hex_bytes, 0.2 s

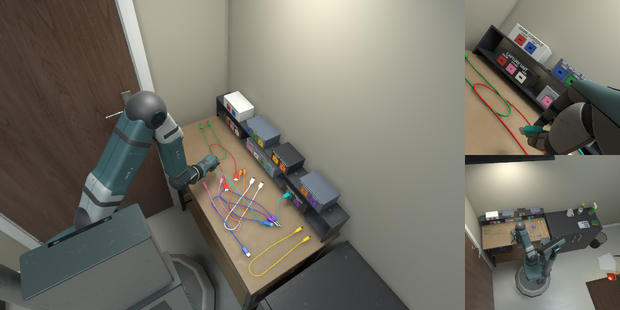R -57 909 703, 27 88 39, 64 -47 61, 0, tips 15 36 124, 17 56 126, 6 45 63. Base. Camera 977, 2 76 65, 100 -3 0

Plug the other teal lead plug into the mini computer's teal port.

83683E7EF8466985A5FFF800800800800800800800800800800800800
